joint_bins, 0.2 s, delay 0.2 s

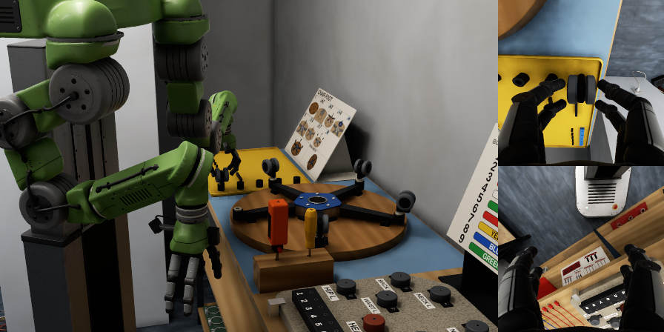R joints -5 -68 72 110 117 152 32, 265 -180 172, 0 0 -100, 0 100 0, 126, tips 18 -74 147, 18 74 147, -18 74 147, -18 -74 147. L joints 101 16 30 56 31 -109 -33, -42 736 87, -12 18 -98, -84 -54 0, 47, tips 18 32 147, 18 -31 147, -18 -31 146, -18 31 147. Torso joints 773. Base. Camera 724 -1157 782, -31 89 -32, 94 33 -1

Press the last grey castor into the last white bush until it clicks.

128 128 128 128 128 128 128 255 128 128 128 128 128 128 128 128 128 128 128 128 128 128 128 128 128 128 128 95 128 128 128 128 128 128 128 128 128 128 128 128 128 128 128 128
